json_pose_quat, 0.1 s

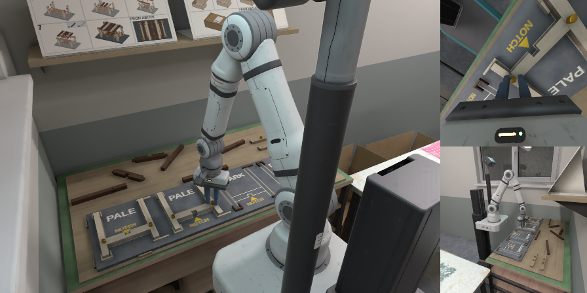R 399 67 53, 1 0 -100, 74 67 0, 18. Base. Camera -311 446 751, 74 -43 -51, -51 -86 -1
{"arm": {"position": [0.399, 0.067, 0.053], "rotation": [0.003, 0.408, 0.913, 0.000], "gripper": 0.018}, "base": [0.000, 0.000, 0.000]}

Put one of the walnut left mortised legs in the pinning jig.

{"arm": {"position": [0.401, 0.066, 0.064], "rotation": [0.003, 0.408, 0.913, 0.001]}}
